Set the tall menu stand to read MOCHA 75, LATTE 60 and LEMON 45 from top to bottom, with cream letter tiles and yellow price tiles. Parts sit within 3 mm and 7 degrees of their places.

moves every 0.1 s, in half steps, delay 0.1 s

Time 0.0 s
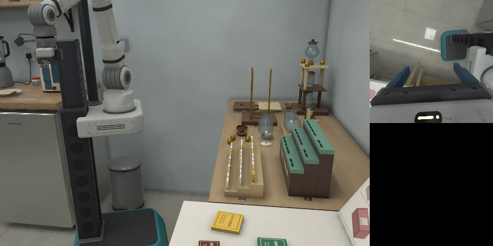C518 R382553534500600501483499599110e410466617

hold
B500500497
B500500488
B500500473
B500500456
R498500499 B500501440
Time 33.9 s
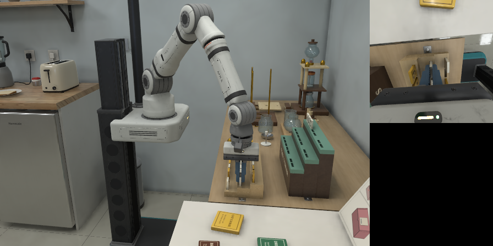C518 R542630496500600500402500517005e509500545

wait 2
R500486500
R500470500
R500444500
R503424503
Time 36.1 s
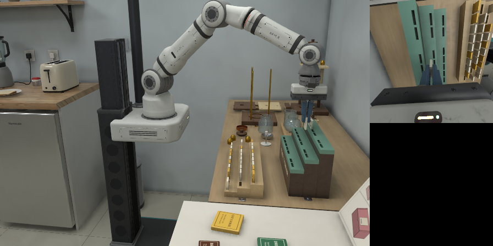C518 R605589526499600500402499518005e530497571

R535508517
R517512507
hold
hold
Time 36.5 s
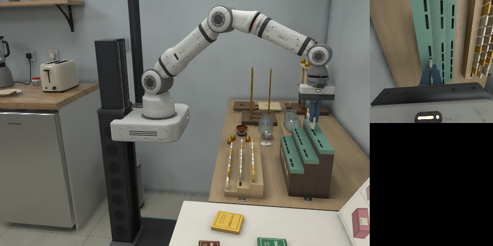C518 R611591529500600500402500518005e535501572

R500500500
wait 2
R498506499
R498512499
R500518500
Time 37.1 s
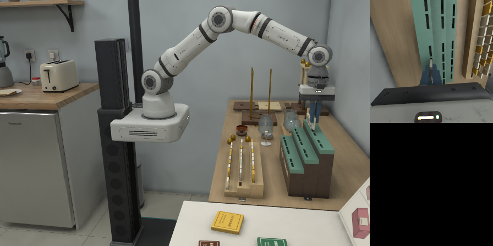C518 R611591529500600500402500517005e535502572

R500520500
R500520500
R500518500
hold
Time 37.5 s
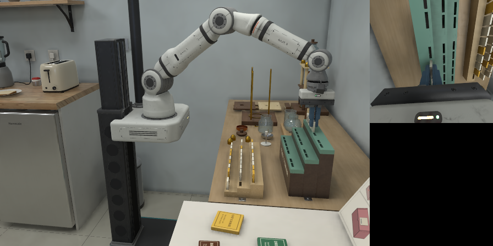C518 R611595529500600500402500517005e536503571

R498504499
hold
hold
R500502500500500500513
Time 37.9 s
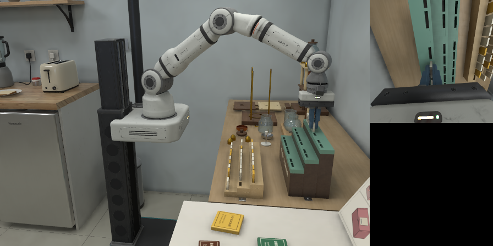C518 R611596529500600500402500517005e536503571

hold
hold
hold
hold
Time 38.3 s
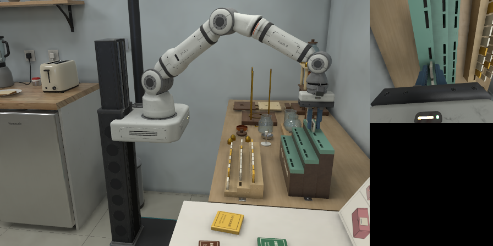C518 R611597529500600500402500517018e536503571

hold
R500486500
R498470499
R494452498
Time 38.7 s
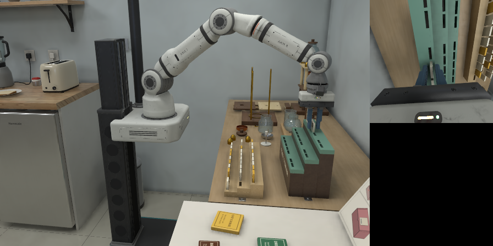C518 R611596529500600500402500517018e536503571

R485446495
R457458483
R427476472
R403498462
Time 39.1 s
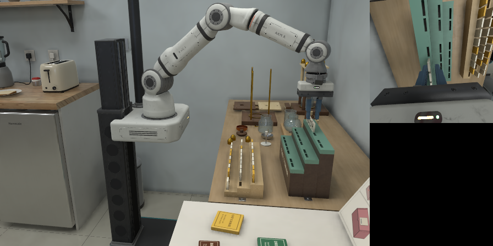C518 R608587528500600500402500517018e532498572

R396514458
R394528458
R394534458
R395538460
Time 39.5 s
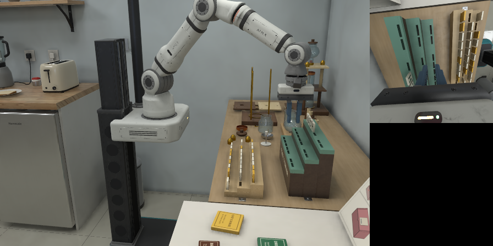C518 R587589520500600500402500518018e521490570

R398542459
R399546459
R399550459
R401554462
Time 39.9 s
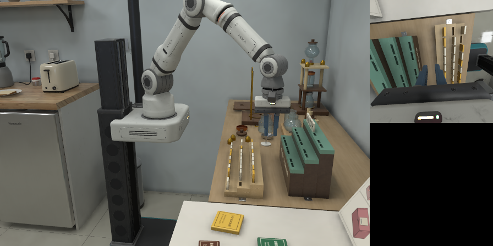C518 R566597511500600500402500517018e512487565

R405560463
R408564464
R412570465
R417578469
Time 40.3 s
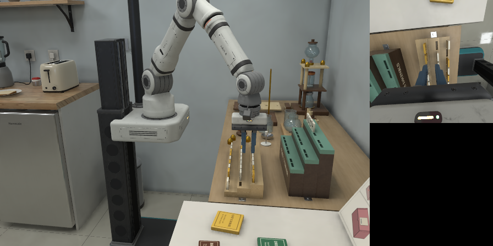C518 R547609504500600501402500517018e506488558

R429584472
R453580482
R474572490
R490552497
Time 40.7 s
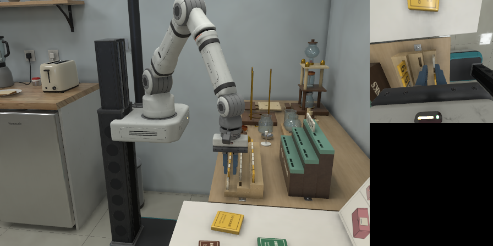C518 R533626498500600501402500517018e503495548

R496534499
R500514500
hold
hold
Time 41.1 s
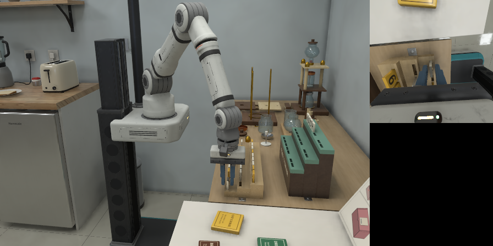C518 R531634498500600500402500517018e505499544

hold
R500500500500500500482
hold
hold
hold
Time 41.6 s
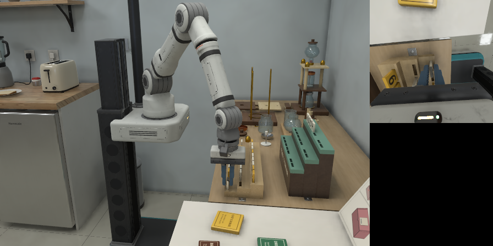C518 R531634498500600500402500517008e505499544

hold
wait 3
R500486500
R500468500
R500440500
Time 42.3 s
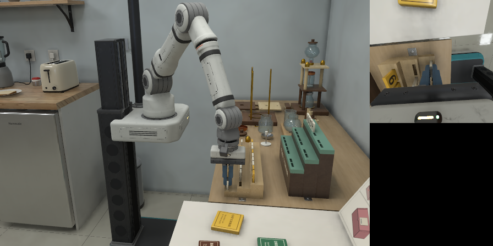C518 R531633498500600500402500517005e505499544

R504418501
R523404507
R546402514
R571412521
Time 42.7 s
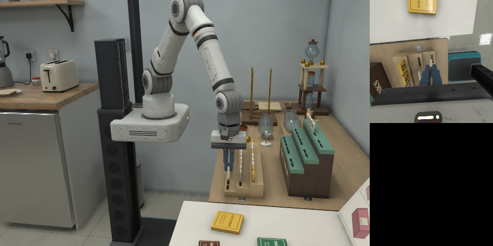C518 R533618498500600500402500517005e501491551

R587426524
R596438527
R602446529
R603452531
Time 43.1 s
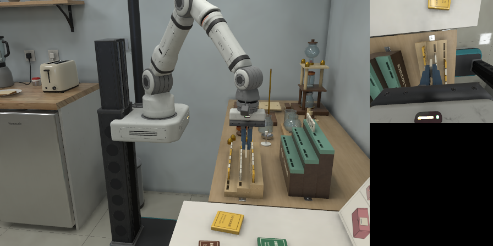C518 R549602503500600500402500517005e505486560

R605458532
R607464532
R610466531
R610470531
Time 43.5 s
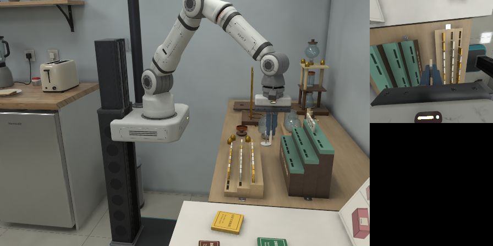C518 R571593509500600500402500517005e514488565

R612476532
R611482534
R607488532
R592498528
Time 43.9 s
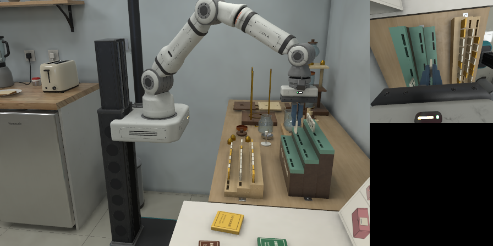C518 R593588515499600500402499518005e525495567

R575508523
R546516514
R521518506
R504512499
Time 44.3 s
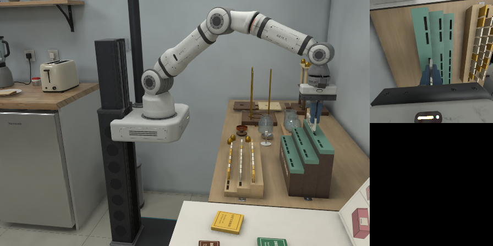C518 R609589520499600500402499517005e534503567

R500504500
hold
hold
R498506499
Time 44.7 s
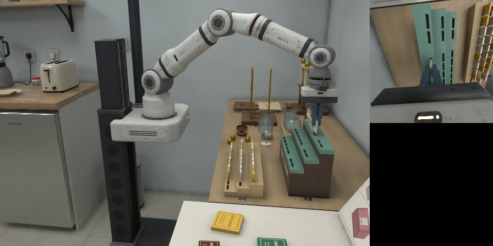C518 R610591520500600500402500517005e535504567

R498512499
R500518500
R500518500
R500520500
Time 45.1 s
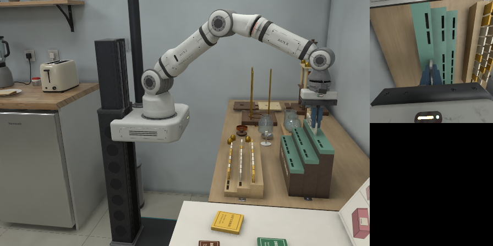C518 R610593520500600500402500517005e535505567

R500518500
R500512500
hold
hold
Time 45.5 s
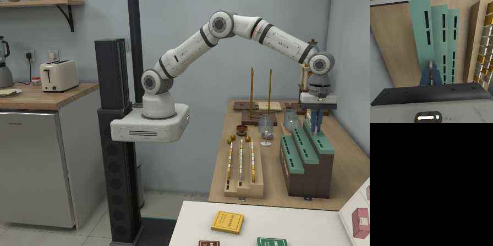C518 R610596520500600500402500517005e536506567

R500502500500500500513
hold
hold
hold
hold
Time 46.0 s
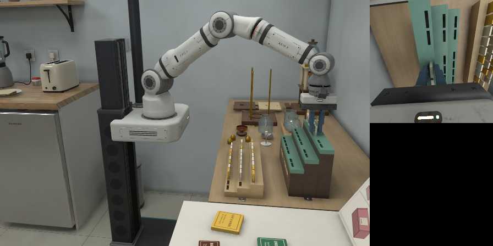C518 R610597520500600500402500517018e536506566

hold
hold
hold
R498486499
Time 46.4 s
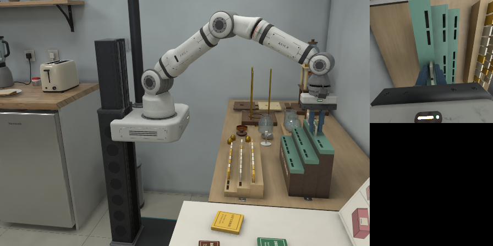C518 R610597520500600500402500517018e536506567

R498472499
R495452503
R489444507
R466454523
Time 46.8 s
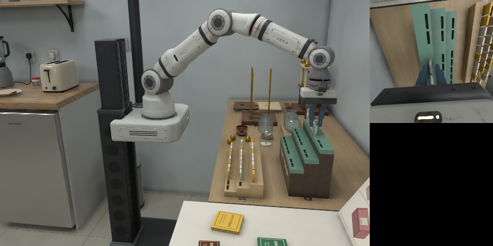C518 R609590520500600500402500517018e535504567

R440474538
R419498553
R411514559
R409530560
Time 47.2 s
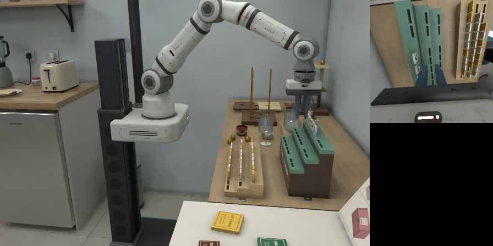C518 R597586529500600500402500517018e526492573

R409538558
R412546557
R414550556
R417556554
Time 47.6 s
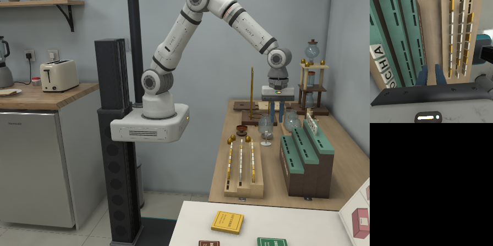C518 R579595541500600500402500517018e516482580

R419560553
R422566550
R427572547
R437580542
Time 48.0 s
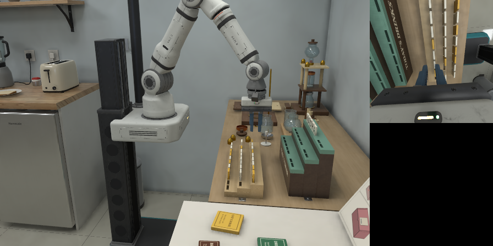C518 R562607551500600500402500517018e511478583

R448586534
R466582523
R482570511
R493550504
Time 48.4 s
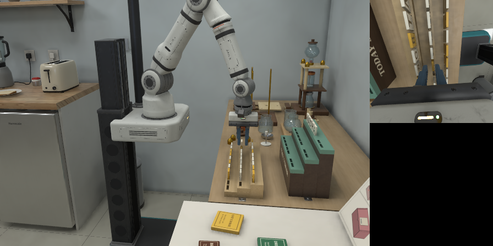C518 R553624558500600500402500517018e516482580

R498532501
R500514500
hold
hold
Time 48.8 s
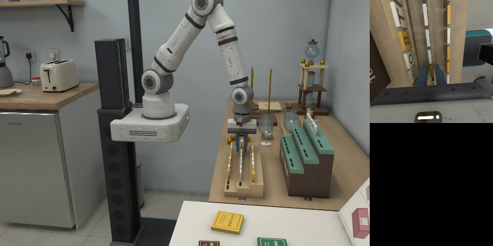C518 R553630558500600500402500517018e521486577

hold
R500498500500500500482
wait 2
R498500499
hold
